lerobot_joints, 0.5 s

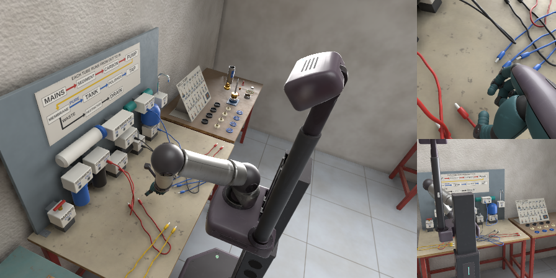R joints -42 63 -36 120 4 -6 131, 483 -23 95, 50 20 -84, -10 -95 -28, 16, tips 17 25 106, 17 69 108, 6 44 74, -10 40 66, -21 39 59. Torso joints 778. Base. Camera 44 754 1161, 19 -76 -62, -93 -35 14
{"j1.pos": -41.7, "j2.pos": 62.6, "j3.pos": -35.5, "j4.pos": 120.3, "j5.pos": 3.8, "j6.pos": -6.2, "j7.pos": 131.2, "grip.pos": 17, "thumb_x.pos": 17.0, "thumb_y.pos": 25.3, "thumb_z.pos": 106.4, "index_x.pos": 16.9, "index_y.pos": 69.1, "index_z.pos": 107.9, "middle_x.pos": 5.9, "middle_y.pos": 43.6, "middle_z.pos": 74.2, "ring_x.pos": -9.9, "ring_y.pos": 40.4, "ring_z.pos": 66.3, "little_x.pos": -21.1, "little_y.pos": 39.4, "little_z.pos": 59.3, "t1.pos": 778.4, "forward.pos": 0.0, "left.pos": 0.0, "turn_left.pos": 0.0}

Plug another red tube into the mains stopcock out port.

{"j1.pos": -64.1, "j2.pos": 85.5, "j3.pos": -46.9, "j4.pos": 104.5, "j5.pos": 18.6, "j6.pos": 14.8, "j7.pos": 137.0, "grip.pos": 17, "thumb_x.pos": 17.0, "thumb_y.pos": 24.6, "thumb_z.pos": 106.8, "index_x.pos": 17.0, "index_y.pos": 69.3, "index_z.pos": 108.1, "middle_x.pos": 5.8, "middle_y.pos": 43.8, "middle_z.pos": 74.1, "ring_x.pos": -10.0, "ring_y.pos": 40.6, "ring_z.pos": 66.3, "little_x.pos": -20.8, "little_y.pos": 39.3, "little_z.pos": 58.8, "t1.pos": 779.2, "forward.pos": 0.1, "left.pos": 0.0, "turn_left.pos": 0.0}
